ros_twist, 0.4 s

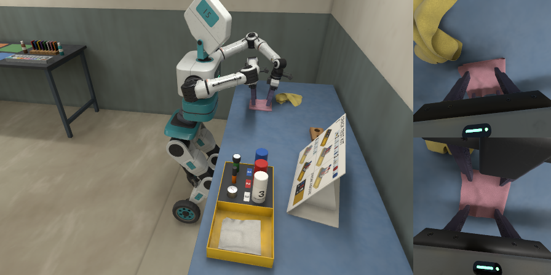R 360 166 36, 12 0 -99, 0 -100 0, 74. L 452 168 38, -16 1 -99, 0 -100 -1, 74. Base. Camera 414 -1517 888, -18 80 -57, 98 21 -1

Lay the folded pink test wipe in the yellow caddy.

right_twist: {linear: {x: -0.001, y: 0.000, z: -0.019}, angular: {x: 0.00, y: 0.00, z: 0.00}}
right_gripper: {position: 0.074}
left_twist: {linear: {x: 0.000, y: -0.002, z: -0.018}, angular: {x: 0.00, y: 0.00, z: 0.00}}
left_gripper: {position: 0.074}
cmd_vel: {linear: {x: 0.000, y: 0.000}, angular: {z: 0.000}}
